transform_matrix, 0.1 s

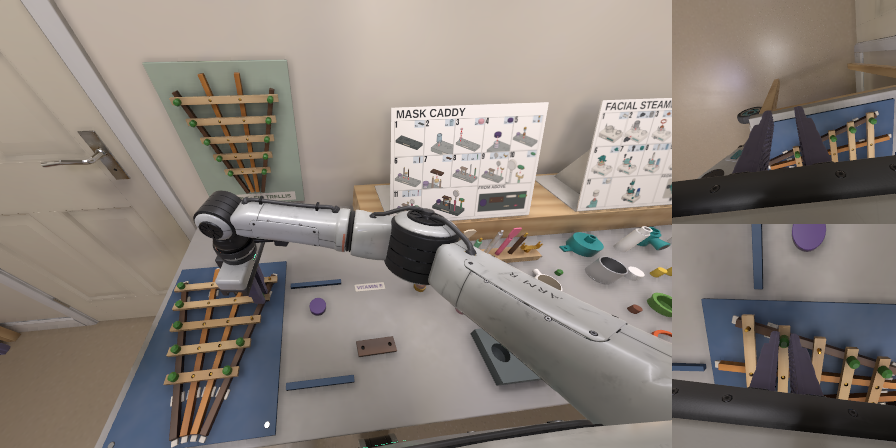R 432 137 45, 0 1 -100, -99 14 0, 14. L 290 460 196, 0 0 -100, 100 -9 0, 30. Base. Head -7 45. Camera 151 -10 543, 70 -9 -71, -13 -99 0
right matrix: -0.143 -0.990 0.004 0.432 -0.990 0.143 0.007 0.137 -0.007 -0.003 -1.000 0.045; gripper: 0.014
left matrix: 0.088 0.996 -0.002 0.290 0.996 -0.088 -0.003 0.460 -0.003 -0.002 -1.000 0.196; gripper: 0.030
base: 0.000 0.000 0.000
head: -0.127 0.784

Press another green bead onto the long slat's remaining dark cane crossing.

right matrix: -0.143 -0.990 -0.002 0.432 -0.990 0.143 0.002 0.137 -0.002 0.003 -1.000 0.043; gripper: 0.030
